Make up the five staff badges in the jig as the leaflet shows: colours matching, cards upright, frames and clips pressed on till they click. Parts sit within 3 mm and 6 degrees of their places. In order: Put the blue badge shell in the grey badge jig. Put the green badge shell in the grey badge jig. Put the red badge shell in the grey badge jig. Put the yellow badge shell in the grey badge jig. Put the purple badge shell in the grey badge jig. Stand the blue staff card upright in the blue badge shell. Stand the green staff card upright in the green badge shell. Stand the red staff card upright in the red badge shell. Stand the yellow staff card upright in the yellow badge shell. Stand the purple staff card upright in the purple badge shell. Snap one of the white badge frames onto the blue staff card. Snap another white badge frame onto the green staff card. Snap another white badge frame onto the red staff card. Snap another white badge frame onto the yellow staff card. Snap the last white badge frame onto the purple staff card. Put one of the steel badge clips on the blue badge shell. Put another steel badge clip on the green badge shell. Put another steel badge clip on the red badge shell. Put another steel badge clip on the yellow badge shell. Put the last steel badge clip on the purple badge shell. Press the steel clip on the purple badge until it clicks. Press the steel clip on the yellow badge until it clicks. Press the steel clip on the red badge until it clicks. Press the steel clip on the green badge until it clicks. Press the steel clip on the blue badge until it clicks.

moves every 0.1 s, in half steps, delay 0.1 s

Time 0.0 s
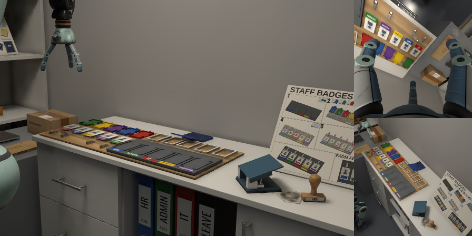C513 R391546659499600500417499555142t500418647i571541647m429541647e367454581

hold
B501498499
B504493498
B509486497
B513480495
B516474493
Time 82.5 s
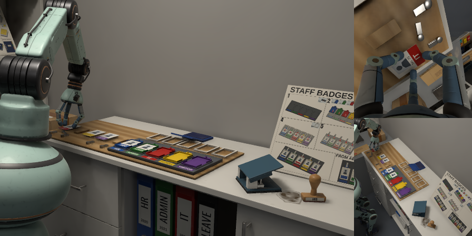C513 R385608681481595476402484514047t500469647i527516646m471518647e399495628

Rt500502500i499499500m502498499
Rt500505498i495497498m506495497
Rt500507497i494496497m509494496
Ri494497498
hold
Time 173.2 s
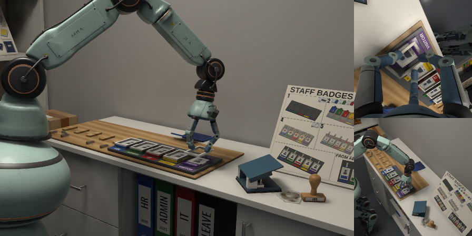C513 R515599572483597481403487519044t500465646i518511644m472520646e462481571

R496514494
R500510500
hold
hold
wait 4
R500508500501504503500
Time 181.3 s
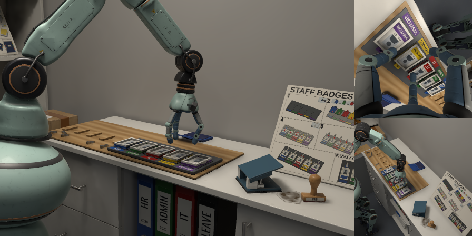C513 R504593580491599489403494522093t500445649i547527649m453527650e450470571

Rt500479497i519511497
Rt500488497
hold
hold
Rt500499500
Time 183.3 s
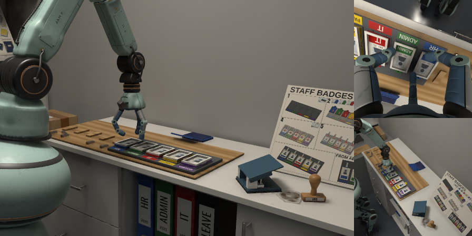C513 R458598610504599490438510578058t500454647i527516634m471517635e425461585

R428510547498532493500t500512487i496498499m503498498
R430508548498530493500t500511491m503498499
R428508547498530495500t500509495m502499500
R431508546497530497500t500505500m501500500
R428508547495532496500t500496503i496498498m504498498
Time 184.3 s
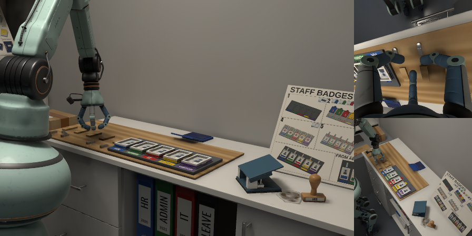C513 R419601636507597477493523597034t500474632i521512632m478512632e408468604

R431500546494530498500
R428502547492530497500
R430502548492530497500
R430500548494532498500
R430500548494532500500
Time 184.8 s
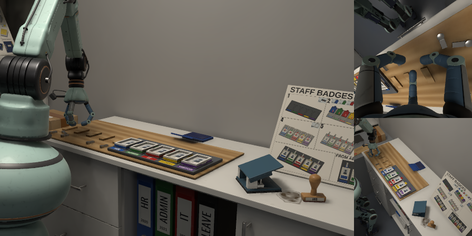C513 R400601649502595469522530593033t500475633i521512632m478512633e400476613

R431500546494530500500
R430502548492530499500
R431508546492530499500
R436522543494528500500
R442532539495524502500
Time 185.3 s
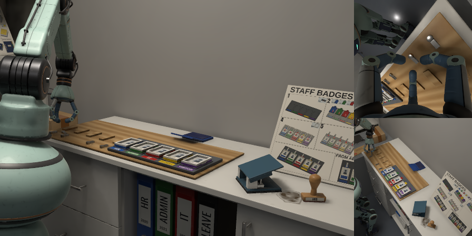C513 R378603663493592462550536579033t500475633i521512632m478512633e392487623

R453534530495520502500
R469530521497514501500
R486522510500508500500
R497514503
R500508500
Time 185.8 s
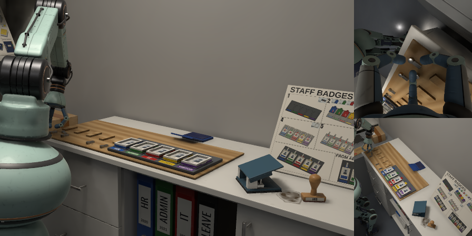C513 R371610668488591461558538572033t500475633i521512632m478512633e389496628

hold
hold
R509502493502502501500t500503500i497499500m503498500
R515508486502504501500t500501499i498499499m502499499
R514512490500504500500t500504498i495497497m505497497
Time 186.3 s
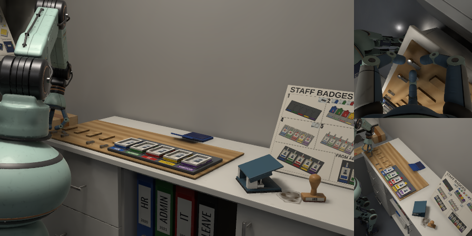C513 R372611667487592462559538571031t500476633i520512632m480511633e391495628

R506514496t500500499i499500500m501500500
R501512498t500502499i497499499m503499499
R500508500t500499501i501500501m500500501
Rt500502500i498499500m503498499
Rt500504499i495498498m505497498
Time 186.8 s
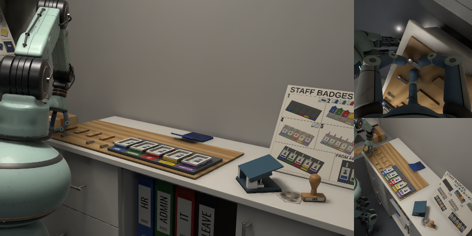C513 R373614666487592462560538571025t500478632i517509631m482510631e391495628

Ri495498498
Rt500500501i502502502m498502502
Rt500498502i505503504m495504504
Rt500503502i499500504m501500503
Ri498499502
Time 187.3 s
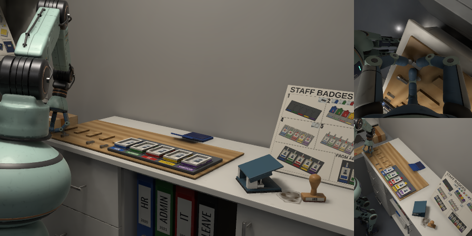C513 R373614666487592462560538571021t500480633i515508631m483509633e391495628

Rt500506500i497499501m505498500
Rt500505499i496498500m505498499
Rt500505500m504498500
Rt500501499i499500499m502499499
Rt500500499i497499497m504498497
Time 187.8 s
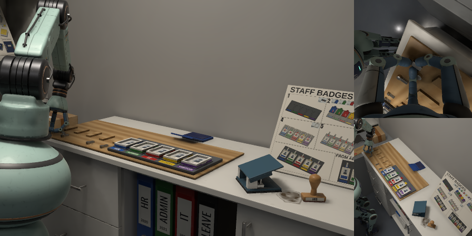C513 R373614666487592462560538571011t500487632i512506633m487507633e391496628

hold
hold
hold
R499500497
R499498497
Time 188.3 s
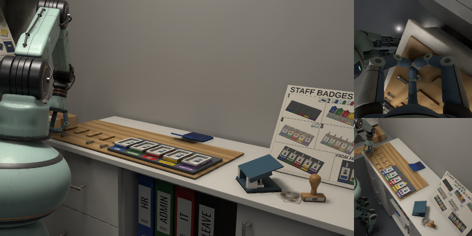C513 R373614666487592462560538571011t500487631i512506632m487506632e391495628

R500492500
R500484500
R500474500
R503466499
R524460492499500502500
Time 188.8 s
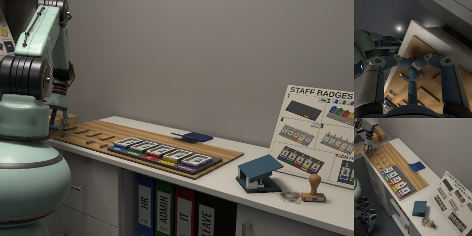C513 R373609666487592462560538571011t500487631i513506632m487506632e391492626

R550460484501500503500
R574470475
R589484470501500503500
R594494467501500503500
R594498467503500503500
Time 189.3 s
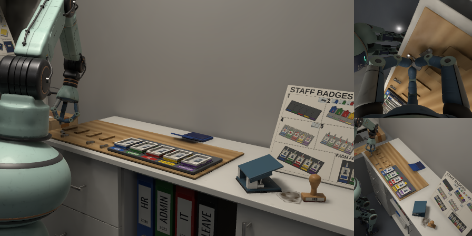C513 R391602660485592463559538571011t500487631i513506632m487506632e403483620

R597500466
R594500467501500503500
R596500468501500503500
R597500466502500501500
R597500466504500501500
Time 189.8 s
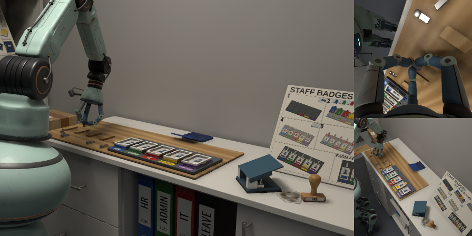C513 R417602651482592466558538572011t500487631i513506632m487506632e417480614

R592500467
R594500467501500503500
R596500468501500503500
R597500466502500501500
R595500465502500501500
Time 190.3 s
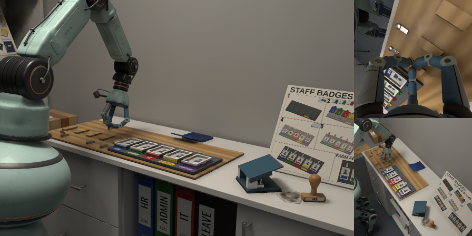C513 R443602642479592468557538573011t500487631i513506632m487506632e430480608

R590500468501500503500
R584502472501500503500
R570512476502500501500
R551522482
R526520492
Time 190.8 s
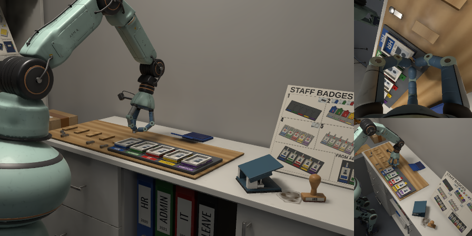C513 R465604634477593470557538573011t500487631i513506632m487506632e441485604

R507516498
R500510500
hold
R500500500502500501500
hold
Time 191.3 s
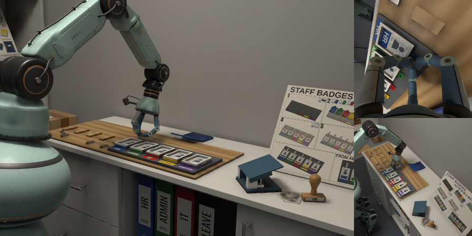C513 R467606633477593470557538573011t500487631i513506632m487506632e442486605

hold
hold
hold
R499506502498498495500
R497514501495496490500
R497514501
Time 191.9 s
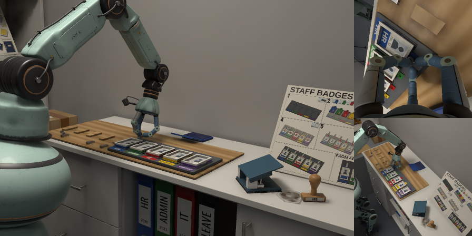C513 R467608633481593469557536574011t500487631i513506632m487506632e441487606

R500510500
R500508500
R500506500
R500504500
hold
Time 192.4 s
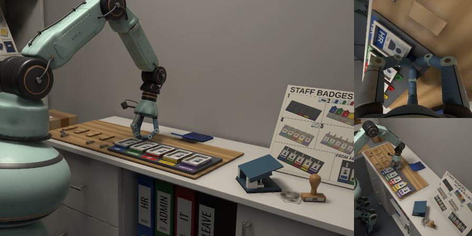C513 R467610633481593468557536574011t500487631i513506632m488506632e441488607

hold
R500500500
hold
hold
hold
Rt500497500i500501499m500501499
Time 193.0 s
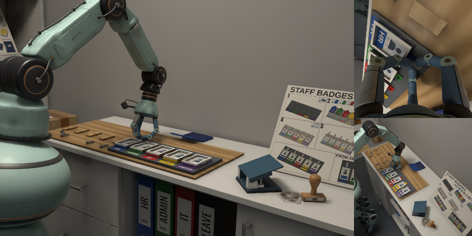C513 R467610633481593468557536574011t500487631i513506632m488506632e441488607

R500500500498500499500t500492501i505504500m495505500
Rt500489502i508506501m491507501
Ri508506501
hold
hold
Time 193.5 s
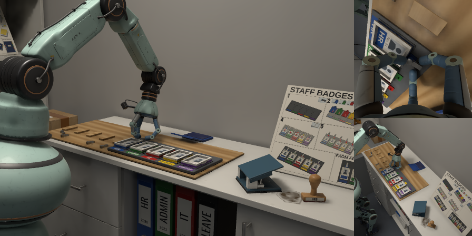C513 R467610633482593468557537573032t500476633i521512632m479512633e441488607

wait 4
R500498500
R500494500
R500486500
R500480500
R500472500
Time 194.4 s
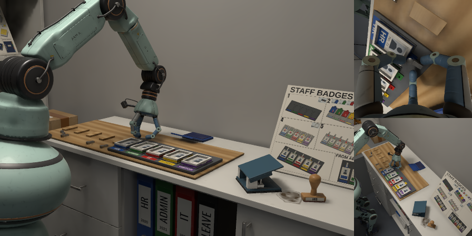C513 R467607633482593468557537573034t500475633i521513632m479513633e441486606

R496468501500504500500
R478474509502516501500
R455486518501530503500
R433494527501544503500
R416498534503554503500
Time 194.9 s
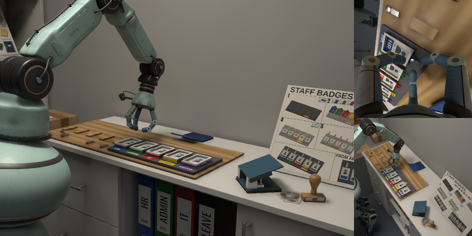C513 R460601636476593472568537563034t500475633i521513632m479513633e437482604

R411500537503560503500
R411500537503562503500
R411500537505560504500
R409500536506560502500
R409500536506560502500
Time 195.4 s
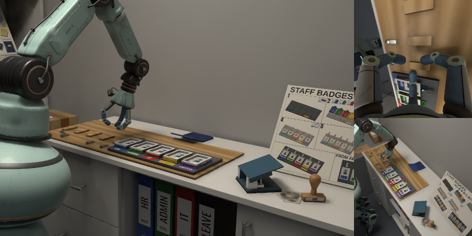C513 R435601647464593492591537519034t500475633i522513632m479513633e428476604

R406500537506562502500
R409500536504560501500
R409498536504560499500
R405498537506560500500
R405502537506560500500
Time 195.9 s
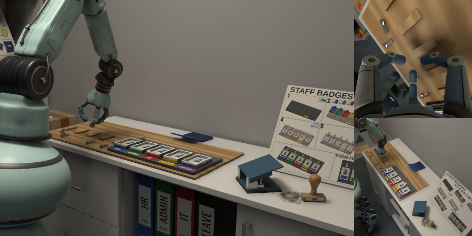C513 R407601659467593518585537462034t500475633i522513632m479513633e416469603

R411512537504558499500
R418522535504554499500
R431528529504544499500
R449530518503532499500
R473524510500518500500
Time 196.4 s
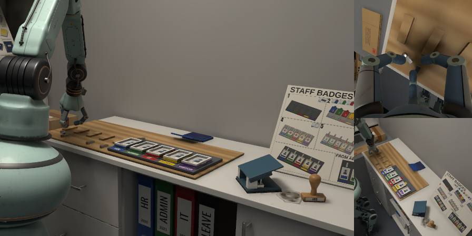C513 R389607666480593532562537431034t500475633i522513632m479513633e403471608

R492516504
R501508503502500501500
hold
hold
hold
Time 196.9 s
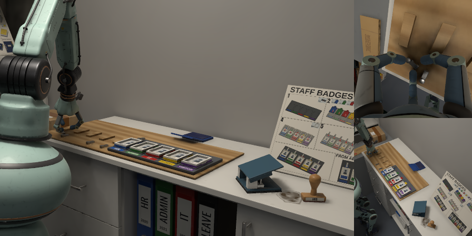C513 R387610667481592533559538428034t500475633i522513632m479513633e402473610

R489508500500498500500t500502499i499499499m502499499
R481514500499496497500t500504498i496497498m504497498
R485516501499496497500t500502500i499499500m501499500
R493514502t500502499i497498499m503498499
R500512500t500502499m502499499
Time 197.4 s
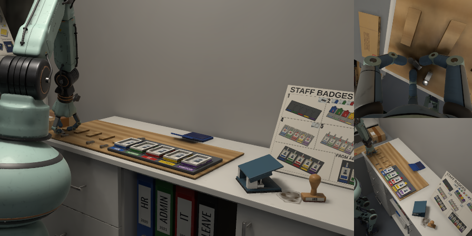C513 R384613667482593532561536430028t500478632i519511632m481511632e400475613

R500506500t500499500i500500501m501500500
Rt500501500i498499500m503499499
Rt500501500
R500504500i497499499m502498499
Rt500500501i500501501m498501501
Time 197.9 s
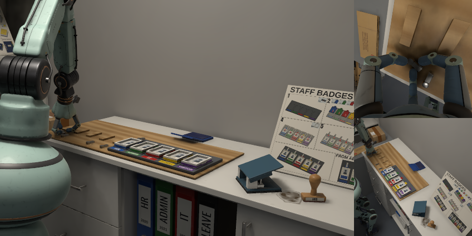C513 R384614667482593532561536430023t500480631i517509631m484509631e400475613

Ri501502502m497501502
Rt500505501i497499502m502499502
Ri492497502m508496501
Rt500505500i496499501m504498500
Rt500504500i495498500m505497500
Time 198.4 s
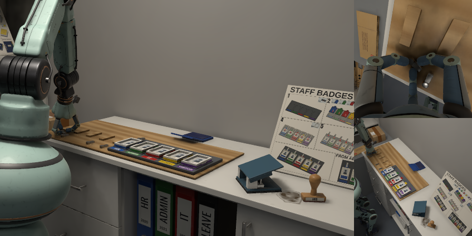C513 R384614667482593532561536430015t500484632i513507633m487508633e400476613

R500500500t500504500i499500499m500500499
hold
Rt500499500i497499498m503499498
Rt500499499i495497497m505497497
hold
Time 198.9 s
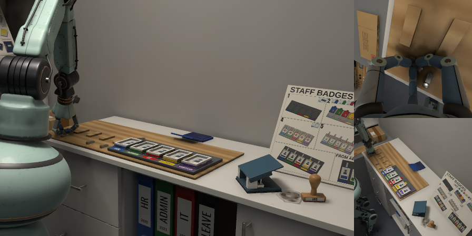C513 R384614667481593532561537430012t500487632i513507633m487507632e400476613

Rm505498498
hold
hold
R500498500
R500496500
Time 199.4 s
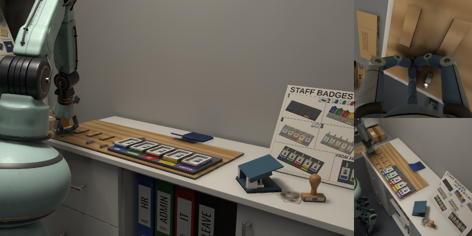C513 R384614667481593532561537430011t500487631i513505633m487505633e400476613

R500490500
R500484500
R501474498
R505466498500496500500
R525458490500486500500
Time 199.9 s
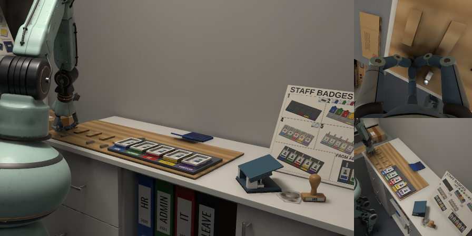C513 R384609667481593532561537430011t500487631i513505633m487505633e401472609

R552458478499474502500
R578472464497460501500
R596490455497452501500
R603498455497448501500
R602500457498448499500
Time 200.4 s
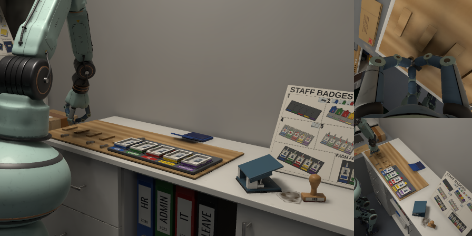C513 R402602659471593524580538453011t500487631i513505633m487505633e414468602

R603502455498448499500
R600502457496448499500
R600502457496448499500
R597502458498448499500
R597500458498448499500
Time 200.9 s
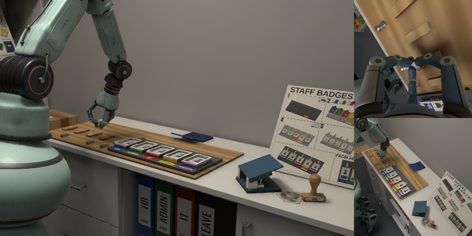C513 R430602646463593506593537497011t500487631i513505633m487505633e429472600

R597500458496448499500
R601502459497446497500
R599502460497448497500
R597502458496448499500
R595502459498448499500
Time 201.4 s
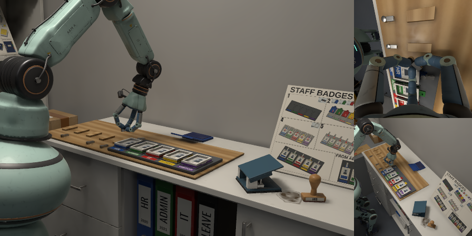C513 R457601633465593486584537540011t500487631i513505633m487505633e441479599

R594502461499448497500
R584502466499452497500
R569512471499460497500
R551522482499472497500
R529522491499484497500
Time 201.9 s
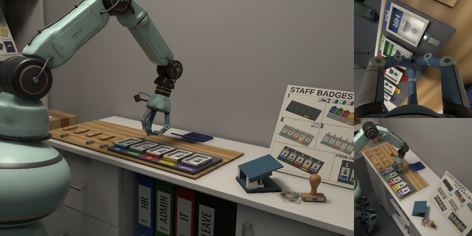C513 R480603622475593473560537571011t500487631i513505633m487505633e449486598

R507516498
R499510502
hold
hold
hold
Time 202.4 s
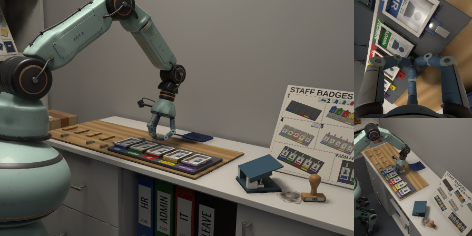C513 R482606622477593471557537573011t500487631i513505633m487505633e449487599

hold
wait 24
R498508499500488500500
R498514499500478500500
R500514500500484500500
R500510500
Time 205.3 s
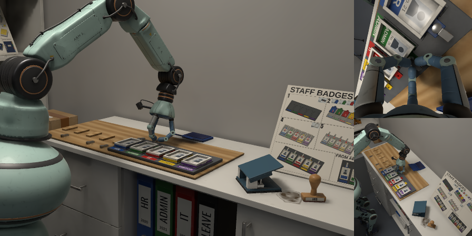C513 R482608622480593469549537579011t500487631i513505633m487505633e449488600

R500508500
R500506500
hold
R500502500
R500500500
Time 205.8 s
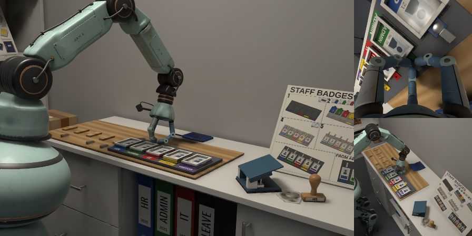C513 R482610622480593469549537579011t500487631i513505632m487505633e449489600

hold
hold
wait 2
Rt500498500i498501498m502501498
Rt500493501i504505499m496504499
Rt500489502i508507500m492507500
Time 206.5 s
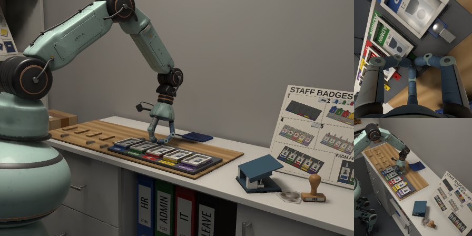C513 R482610622480593469549537579012t500486631i513505632m487506632e449489600

Ri509506501m491507501
Ri506504501m494504501
Rt500498500
hold
hold
hold
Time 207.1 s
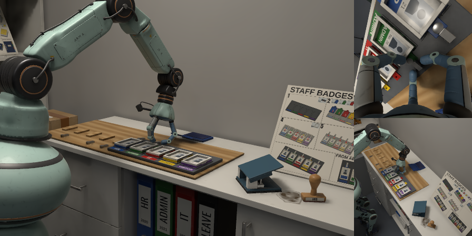C513 R482610622480593469549537579033t500475632i522513633m479512633e449489600

R500498500
R500496500
R500494500
R500488500
R500480500
R500472500
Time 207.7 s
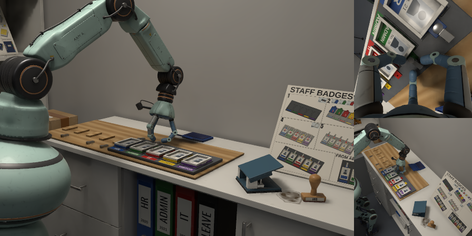C513 R482607622480593469549537579033t500475632i522513633m479512633e449487600

R497468501
R478474509
R454484518
R428494525500502500500
R413498531
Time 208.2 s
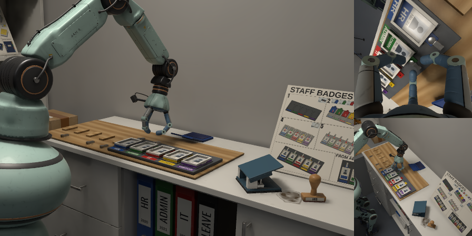C513 R473601625480593469550537579033t500475632i522513633m479512633e442482600

R405500535500502500500
R403500536
R405500535499504502500
R405500535
R403500534
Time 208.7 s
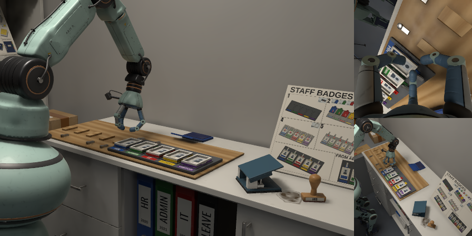C513 R446601635480593469551537577033t500475632i522513633m479512633e430477605

R404500532501502503500
R403500534501504503500
R405500535
R403500536499502502500
R406500533499504502500
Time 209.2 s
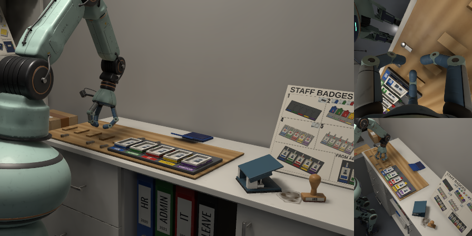C513 R417601645479593469553538576033t500475632i522513633m479512633e418476610

R403500534
R406500533
R406510533502502501500
R415522532502504501500
R427530527
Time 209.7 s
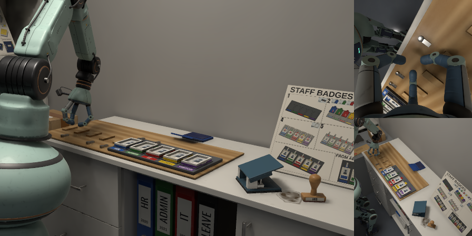C513 R392604654478593470555537575033t500475632i522513633m479512633e406479616

R447532519499502502500
R473526510
R490520503
R499510502
hold
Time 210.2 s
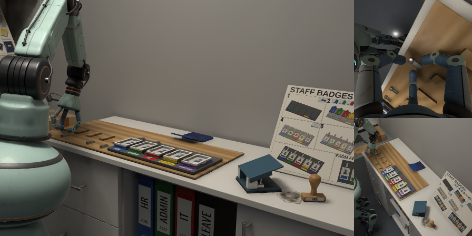C513 R387610656477592469555538574033t500475632i522513633m479512633e402484620

hold
R501500498
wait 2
R506506496t500504500i497498500m503498500
R510512491t500503499i497498498m503498498
R508514494t500503500i497498500m503498500
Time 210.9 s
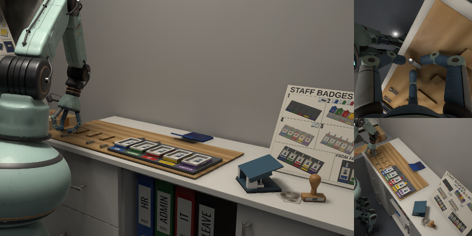C513 R388611655477592469555538574029t500478632i520512632m481511632e403484621

R505514498t500501500i498499499m502499499
R501510498t500499501i501500501m499500501
R498506499t500501499i498499499m503499499
Rt500499500i500500501m500500501
R500502500t500502499i497499499m503499499
